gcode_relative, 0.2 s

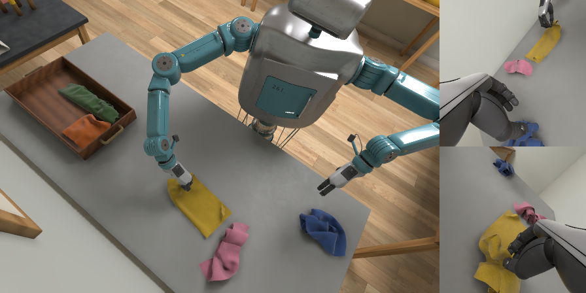R 550 -287 868, -1 0 -100, 41 91 0, 0, tips 16 43 122, 21 57 124, 4 56 124. L 438 224 1011, 0 1 -100, -81 58 1, 34, tips 15 -23 125, 21 -72 126, 4 -71 125. Base. Camera 854 -157 1792, -49 -4 -87, -29 95 12

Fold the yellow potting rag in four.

T1 G91 G1 X4.7 Y-5.9 Z-15.1 A0.2 B-0.1 C-0.2 S0.0
T2 G91 G1 X0.0 Y0.0 Z0.0 A0.0 B0.0 C0.0 S34.0
